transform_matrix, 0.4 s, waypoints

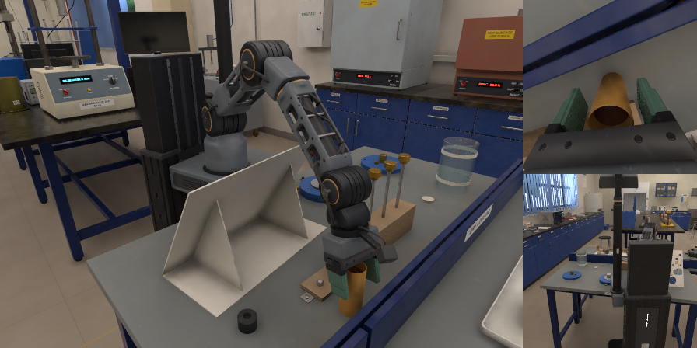R 588 -254 894, 23 -11 -97, -42 -91 0, 71. Base. Camera 726 -755 1334, -53 75 -39, 83 56 -3
matrix: 0.876 -0.423 0.232 0.588 -0.408 -0.906 -0.111 -0.254 0.257 0.003 -0.966 0.894; gripper: 0.071
base: 0.000 0.000 0.000

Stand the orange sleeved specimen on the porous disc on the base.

matrix: 0.875 -0.423 0.234 0.588 -0.408 -0.906 -0.112 -0.254 0.260 0.003 -0.966 0.895; gripper: 0.042
